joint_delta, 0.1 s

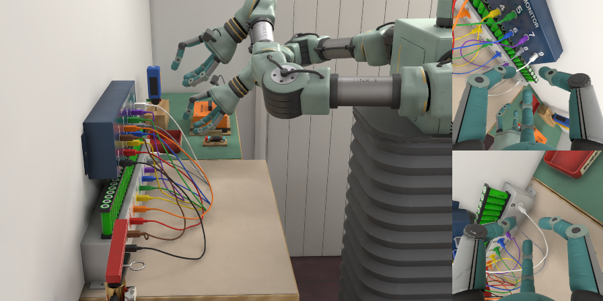R joints 72 55 -81 118 54 -80 -86, 608 -271 141, 77 0 -64, -64 0 -77, 41, tips 0 -29 147, 24 14 147, -25 14 147. L joints 84 -9 -61 84 77 -136 -63, 622 -111 322, 77 0 -64, 64 1 77, 41, tips 0 28 147, 25 -15 147, -24 -14 147. Torso joints 426. Base. Camera 549 1194 635, -2 -93 -37, -100 2 0

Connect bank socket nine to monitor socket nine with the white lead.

R561558495589606439521501t500500500i500500500m500500500 L599540450570720419661501t500500500i500500500m500500500 B500500500
